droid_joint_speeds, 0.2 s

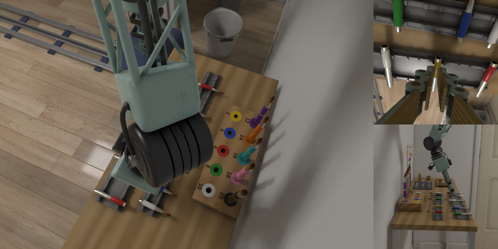R joints -35 61 75 -23 60 140, 808 401 847, 0 -41 -91, 100 -1 0, 9. Torso joints 164. Camera 882 596 1427, -36 -15 -92, -37 93 -1

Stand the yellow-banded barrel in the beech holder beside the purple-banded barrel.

[0.09, -0.35, 0.46, 0.43, -0.53, -0.30, 1.00, 0.000]
